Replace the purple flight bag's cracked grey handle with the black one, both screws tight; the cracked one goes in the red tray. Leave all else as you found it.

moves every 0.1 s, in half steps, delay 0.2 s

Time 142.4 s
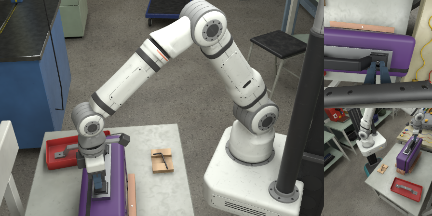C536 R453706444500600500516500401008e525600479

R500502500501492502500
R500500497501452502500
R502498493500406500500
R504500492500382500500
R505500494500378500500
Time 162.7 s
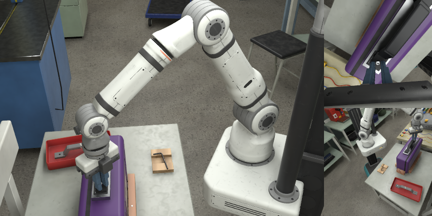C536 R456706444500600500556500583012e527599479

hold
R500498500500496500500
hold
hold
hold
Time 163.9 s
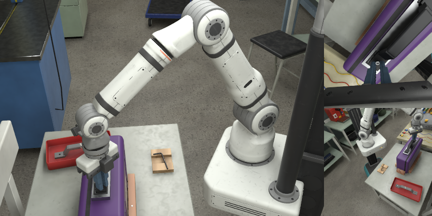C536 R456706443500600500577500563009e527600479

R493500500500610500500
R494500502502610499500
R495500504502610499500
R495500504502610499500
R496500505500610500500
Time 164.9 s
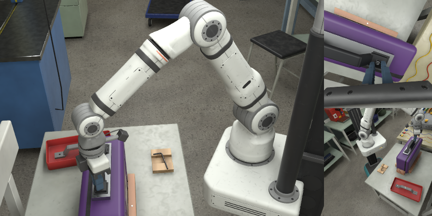C536 R453707443500600499547500412018e525601479

R505498496500396500500
R506498495500392500500
R506498498500394500500
R506500498500394500500
R507500500500392500500
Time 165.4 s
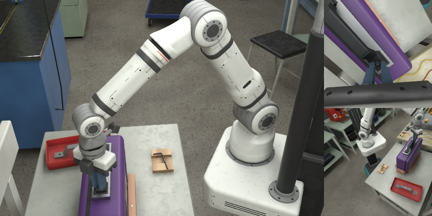C536 R455706443500600500597500477013e526600478

R506500501500392500500
R505500504498392501500
R505500504498394501500
R504500505500394500500
R504498505500400500487
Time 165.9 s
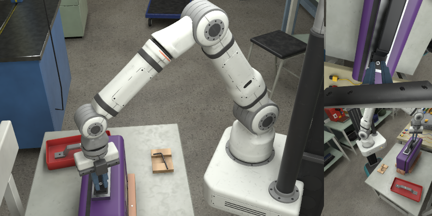C536 R456707443500600500581500559013e527600479

R502500503500434500500
hold
hold
R500500500500506500500
R499500498500542500500
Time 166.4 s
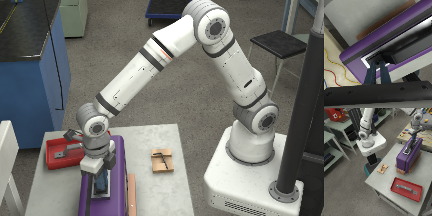C536 R457707444500600500536500593009e527599479

R498500497500580500500
R496500495500600500500
R495500496500602500500
R495500496500604500500
R494500499500604500500
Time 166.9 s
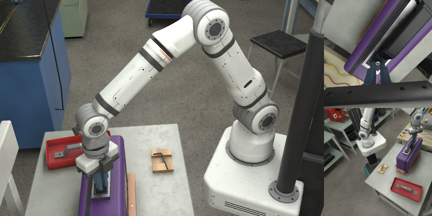C536 R456707443500600500580500561009e527600479

R494500499500604500500
R496500501502604499500
R496500501502604499500
R495500504500604500500
R495500504500604500500
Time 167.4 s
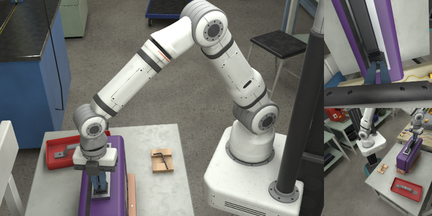C536 R454707443500600500596500473009e526601478

R498500504500598500510
R500500503500564500504
R500500500500518500500
R503498498500456500500
R503500498500406500500
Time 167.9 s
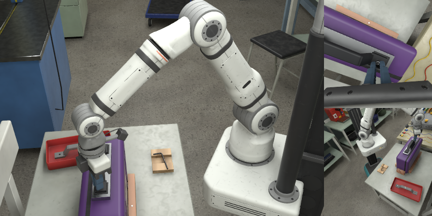C536 R454707444500600500553500415014e525601479

R505498496500382500500
R508500497500378500500
R506500498500378500500
R507500500500378500500
R507500502500378500500
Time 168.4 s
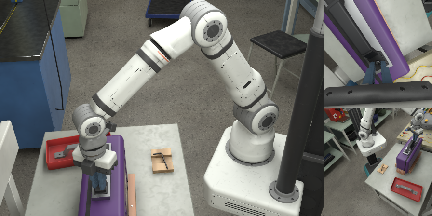C536 R455707443500600500600500495013e526600478

R508500504498378501500
R506498505498378501500
R504498505500384500487
R502500503500424500500
R501500502500470500500
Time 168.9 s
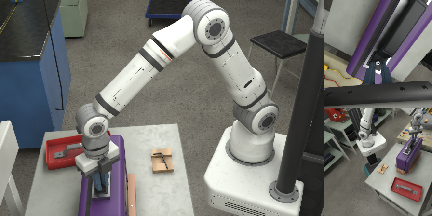C536 R456706444500600500560501580013e527599479

hold
hold
hold
hold
hold
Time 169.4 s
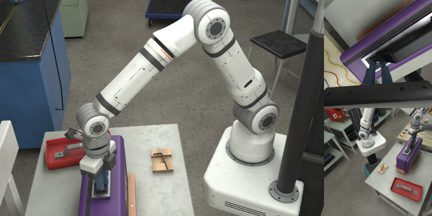C536 R457707444500600500540500592010e527599479

hold
hold
R498500497500548500500
R496500495500594500500
R494500495500618500500
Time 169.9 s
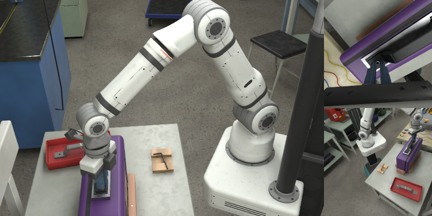C536 R456707444500600500559500581009e527599479

R495500496500618500500
R493500498500620500500
R494500499500620500500
R493500500500620500500
R494500502502620499500
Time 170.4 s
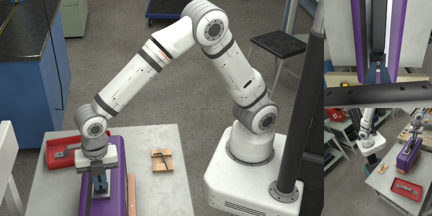C536 R455707443499600500599501488009e526600478

R495500504502620499500
R495500504500612500510
R498500504500572500504
R500500500500522500500
R503500498500458500500
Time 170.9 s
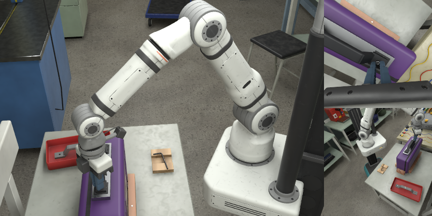C536 R454707444500600500558500419010e525601478

R503500498500410500500
R506498498500386500500
R508500497500382500500
R507500500498382501500
R506500501500384500500
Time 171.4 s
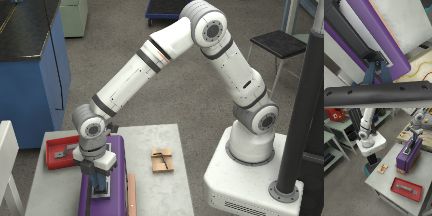C536 R455707443500600500597500476013e526600478

R507498502500384500500
R507500502500382500500
R505500504500382500500
R504500505500390500487
R502498503500430500500
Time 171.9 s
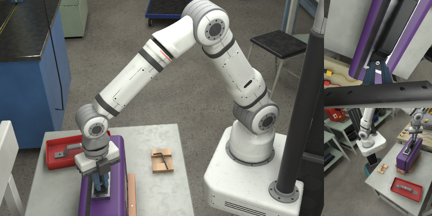C536 R456707444500600500570500572013e527600479

R501498502500472500500
hold
R500498500500508500500
R499498498500546500500
R496498495500586500500
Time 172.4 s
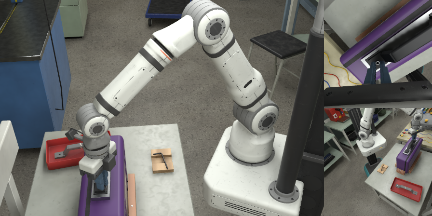C536 R456707444500600500548500588009e527600479

R495498496500610500500
R495500496500614500500
R494498499500616500500
R494498499500616500500
R494498502500616500500
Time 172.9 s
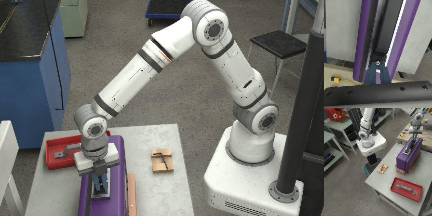C536 R455707443500600500598500520009e526600478

R494500502500614500500
R495498504500614500500
R497498502500608500510
R500498503502570499504
R500498500500520500500
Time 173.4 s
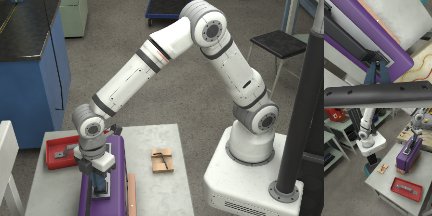C536 R454707444499600500564500423009e525601478

R502500499500460500500
R505500496500414500500
R506500495500392500500
R506500498500388500500
R506500501500386500500
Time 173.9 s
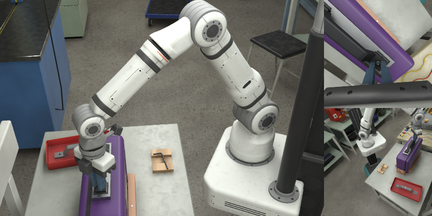C536 R454707443500600500591500458013e526600478

R506500501500386500500
R508498501500386500500
R507500502500388500500
R505500504500388500500
R504500505500394500487
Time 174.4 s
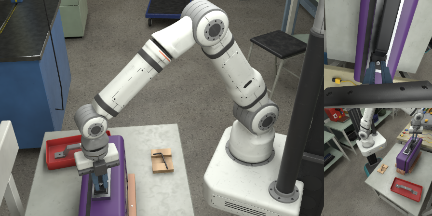C536 R456707443500600500584500554013e527600478

R502498503500430500500
hold
hold
R500498500500508500500
R499498498500544500500
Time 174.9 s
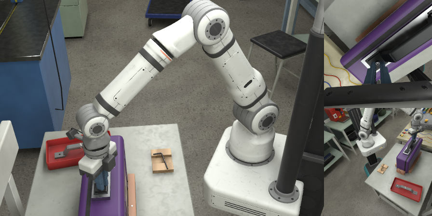C536 R456707444500600500547500588009e527600479

R496498495500584500500
R495500496500606500500
R495500496500610500500
R493500498500612500500
R494498499500612500500
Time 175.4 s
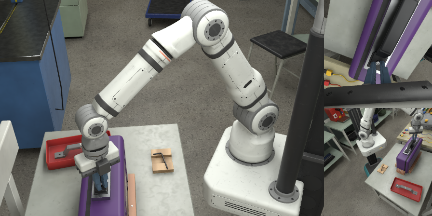C536 R456707443500600500592500538008e526600478

R493500500500612500500
R494500502500610500500
R495500504500610500500
R495498504500604500510
R497498502500568500504
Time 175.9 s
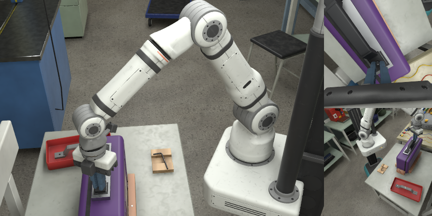C536 R454707443500600500583500444008e525601478

hold
R500500500500504500500
R501500502
hold
hold
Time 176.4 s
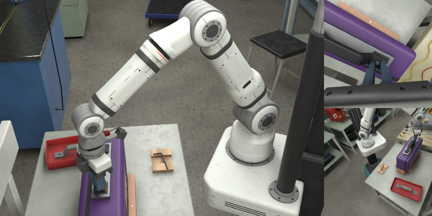C536 R454707444500600500562500422012e525601479

hold
R502500499500456500500
R505500496500414500500
R506500495500392500500
R506500498500392500500
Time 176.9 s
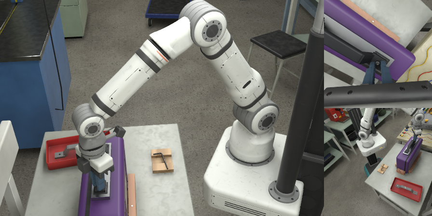C536 R454707443500600500582500443012e525601478

R507500500500390500500
R506500501500390500500
R506500501500390500500
R505500504500392500500
R505498504498392501500
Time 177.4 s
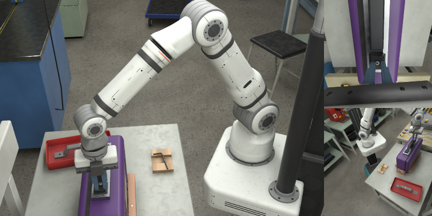C536 R456707443500600500589500545012e526600478

R504498505498398501487
R502500503500434500500
R501500502500472500500
hold
R500500500500508500500
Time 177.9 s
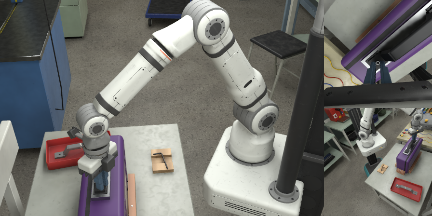C536 R456707444500600500549500587008e527600479

R499500498500544500500
R498500497500582500500
R496500495500602500500
R495500496500606500500
R496500498500608500500
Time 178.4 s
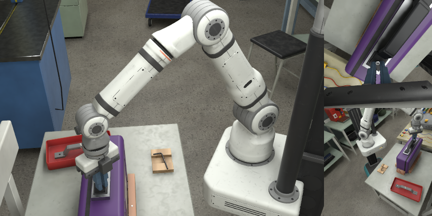C536 R456707443500600500584501554008e527600479

R494500499500608500500
R496500501502608499500
R494500502502608499500
R495500504500608500500
R497500502500600500510
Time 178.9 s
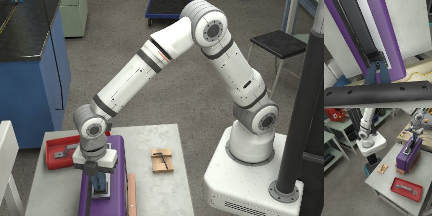C536 R454707443500600500593500463008e525601478

R498500501500566500504
hold
hold
R500498500500492500500
R502498499500458500500
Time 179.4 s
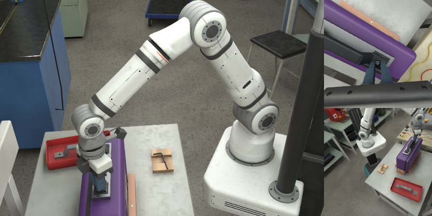C536 R454707444500600500565500424012e525601478

R503500498500418500500
R506500498500396500500
R506500498500392500500
R507498500500392500500
R507500500500392500500
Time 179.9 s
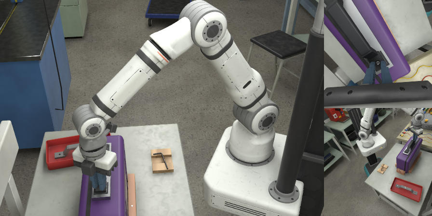C536 R455707443500600500598500481012e526600478

R507500502499392498500
R505500504499392498500
R504500505498392501500
R504500505498400501488
R502498503500436500500
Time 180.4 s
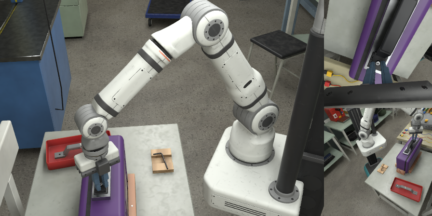C536 R456707444500600500572500569012e527600479

R501498502500474500500
hold
R502500499
hold
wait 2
R499500496500542500500
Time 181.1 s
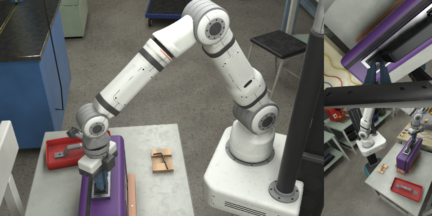C536 R456707444500600500549500587008e527600479

R496500495500586500500
R496500495500608500500
R495500496500608500500
R495500496500608500500
R493500498500608500500
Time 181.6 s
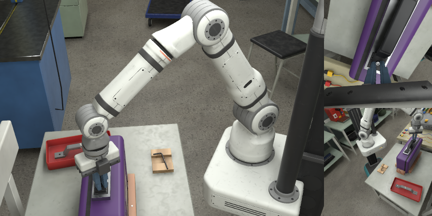C536 R455707443499600500596501529008e527600478

R494500499499608498500
R493500500499608498500
R494500502500608500500
R494500502500600500500
R497500502500566500500
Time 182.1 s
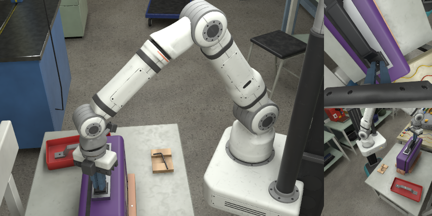C536 R454707443500600500584500445008e525601478

hold
hold
hold
R500500500500500500510
R500500500500500500504
hold
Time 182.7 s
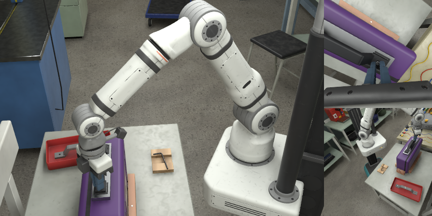C536 R454707444500600500565500424012e525601478

hold
hold
hold
R502500499500480500500
R503500498500446500500
R503500498500418500500
